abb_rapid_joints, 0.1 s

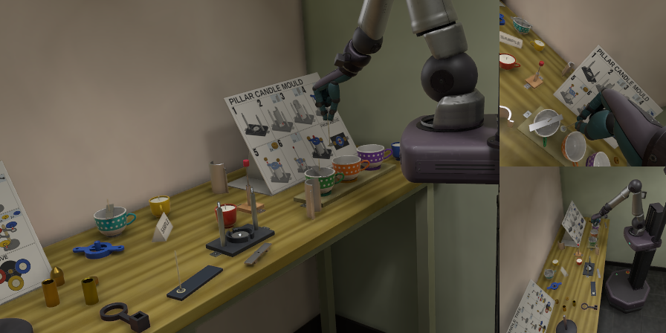R joints 13 15 -36 129 87 27 -107, 388 -226 229, 4 -2 -100, 96 -26 5, 0, tips 15 37 125, 17 52 126, 6 44 73, -10 40 64, -22 39 59. Torso joints 796. Base. Camera -1 1327 590, 36 -89 -29, -93 -35 -10
MoveAbsJ [12.7,14.7,-35.6,129.2,87.1,26.6,-107.2], vmax, fine, tool0;
g_MoveTo 0.0;
Set_thumb [15.0,37.5,124.8];
Set_index [16.9,51.6,125.6];
Set_middle [6.2,43.5,72.7];
Set_ring [-9.6,40.2,64.4];
Set_little [-21.6,39.0,58.5];
Set_torso [796.4];
Set_base [0.0,0.0,0.0];

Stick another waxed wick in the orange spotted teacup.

MoveAbsJ [23.1,25.3,-37.3,123.6,92.4,36.4,-115.8], vmax, fine, tool0;
Set_thumb [15.3,40.3,124.0];
Set_index [16.5,53.4,125.3];
Set_middle [6.2,43.5,73.4];
Set_ring [-9.7,40.2,64.2];
Set_little [-21.4,38.9,58.8];
Set_base [0.0,-0.1,0.0];
